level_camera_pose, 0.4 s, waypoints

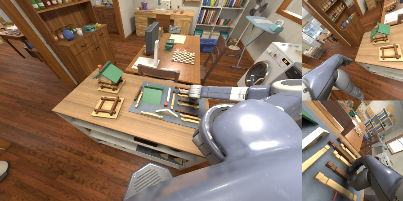R 299 588 487, 20 98 1, 26 -7 96, 23, tips 15 28 125, 24 65 126, 7 66 126, -10 40 66, -21 39 59. L -473 221 161, 0 100 0, 47 0 -88, 96, tips 15 12 123, 21 -106 124, 4 -106 125, -13 -107 122, -28 -104 102. Base. Head -28 51. Camera 648, 0 78 62, 100 0 0
R575647372520598501526493596023t500500500i500500500m500500500r500500500l500500500 L382555290500600500547500412096t500500500i500500500m500500500r500500500l500500500 B500500500 E500500

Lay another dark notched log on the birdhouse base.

R574654372520598501527493596024t499500500l500500499 E501500
